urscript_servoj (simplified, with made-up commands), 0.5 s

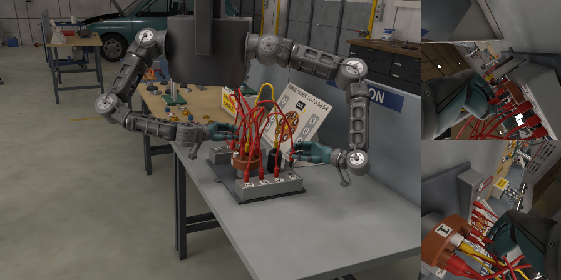R joints 44 21 -81 99 -51 67 3, 220 155 972, -27 95 -14, -96 -28 -6, 10, tips 16 37 124, 20 62 126, 4 62 126, -12 56 121. L joints 30 80 -73 81 -23 107 -45, 279 381 944, 18 -98 -5, 98 18 0, 9, tips 16 -34 123, 22 -58 125, 5 -58 125, -13 -56 122. Torso joints 406. Base. Camera 1501 315 1500, -90 -18 -39, -20 98 2
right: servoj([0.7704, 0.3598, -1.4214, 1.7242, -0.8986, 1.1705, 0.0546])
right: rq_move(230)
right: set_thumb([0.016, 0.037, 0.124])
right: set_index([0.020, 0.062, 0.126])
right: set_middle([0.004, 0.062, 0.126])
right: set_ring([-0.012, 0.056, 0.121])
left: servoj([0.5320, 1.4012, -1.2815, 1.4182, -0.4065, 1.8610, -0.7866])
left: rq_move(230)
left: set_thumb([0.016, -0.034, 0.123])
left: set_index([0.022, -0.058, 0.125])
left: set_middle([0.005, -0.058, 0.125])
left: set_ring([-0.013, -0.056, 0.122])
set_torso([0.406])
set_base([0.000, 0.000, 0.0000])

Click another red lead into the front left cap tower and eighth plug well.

right: servoj([0.7546, 0.3549, -1.4327, 1.6920, -0.9309, 1.1703, -0.0093])
right: rq_move(255)
right: set_thumb([0.017, 0.053, 0.118])
right: set_index([0.020, 0.049, 0.122])
right: set_middle([0.005, 0.055, 0.123])
right: set_ring([-0.012, 0.055, 0.121])
left: servoj([0.5982, 1.3454, -1.3851, 1.3374, -0.4126, 1.8682, -0.8329])
left: rq_move(255)
left: set_thumb([0.017, -0.052, 0.116])
left: set_index([0.021, -0.048, 0.120])
left: set_middle([0.005, -0.054, 0.123])
left: set_ring([-0.013, -0.055, 0.122])
set_base([0.000, 0.000, -0.0002])
